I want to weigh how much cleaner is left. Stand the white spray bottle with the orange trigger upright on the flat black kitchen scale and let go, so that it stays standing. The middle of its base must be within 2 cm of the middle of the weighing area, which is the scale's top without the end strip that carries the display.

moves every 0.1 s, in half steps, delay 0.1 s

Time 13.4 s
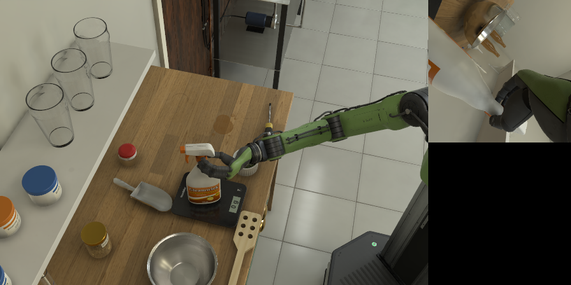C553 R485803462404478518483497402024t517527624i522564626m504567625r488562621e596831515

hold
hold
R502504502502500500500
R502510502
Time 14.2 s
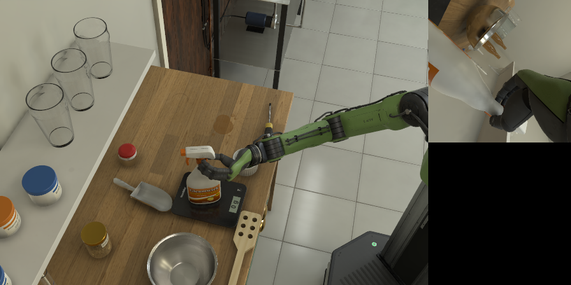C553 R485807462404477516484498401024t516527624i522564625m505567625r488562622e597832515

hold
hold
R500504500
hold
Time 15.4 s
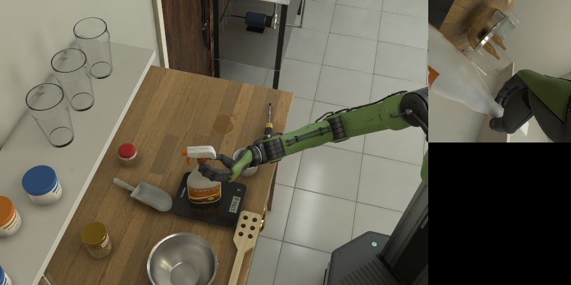C553 R486807462404477516484498401034t514520625i522568626m505571625r487568622e597832515

R502496500t502471498i500525500m500523501r500522500
R506486501t500478500i499521500m500519500r500519500
R514470502t500490500r500516499
R524450501500500498500r500509499
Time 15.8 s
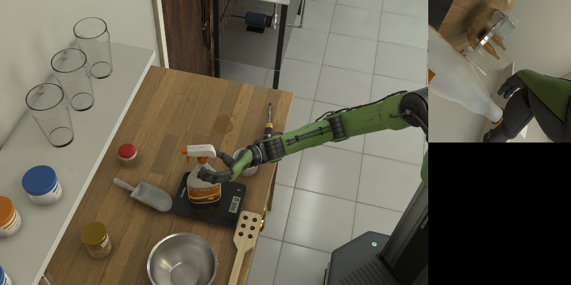C553 R487806462404478515485498401090t515492624i521597626m504597626r487593622e597831517

R532432502
R540418503502500500500t500501500
R544410502504500503500
R540416499503500504500
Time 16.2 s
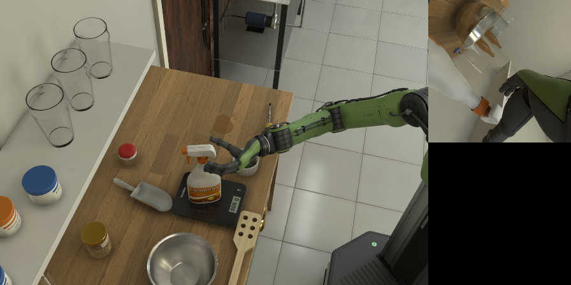C553 R492794462404478515485499401090t515494624i521599626m504599625r488599621e595826523

R535426495501498506500
R527440494499498506500
R521454495499500506500
R512474498
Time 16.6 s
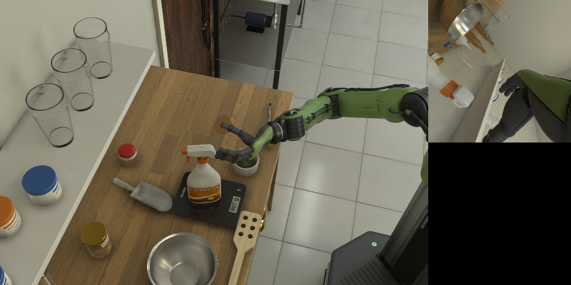C553 R500778462404475514486499401090t515494624i521599626m504599625r488599621e593818530

R504490499
hold
hold
hold
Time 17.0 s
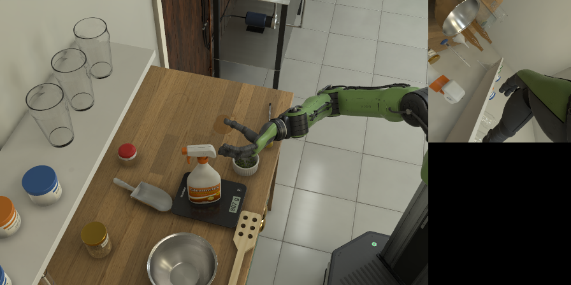C553 R501775462405474514485499401090t515494624i521599626m504599625r488599621e592817530

hold
R498500500
hold
R498502500
hold
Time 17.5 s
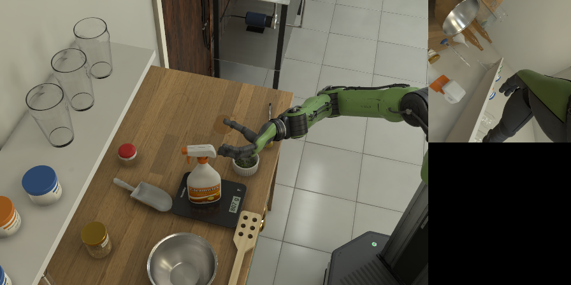C553 R501775462405473515485499401090t515494624i521599626m504599625r488599621e592817530

hold
hold
hold
hold
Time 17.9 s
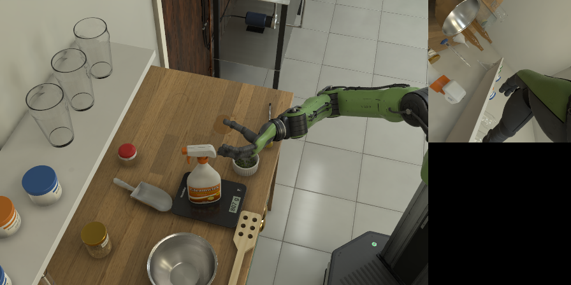C553 R501775462405473514485499401090t515494624i521599626m504599625r488599621e592817530

hold
hold
hold
hold
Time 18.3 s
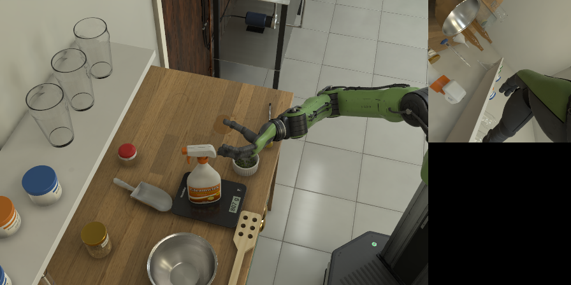C553 R501775462405473514485499401090t515494624i521599626m504599625r488599621e592817530

done
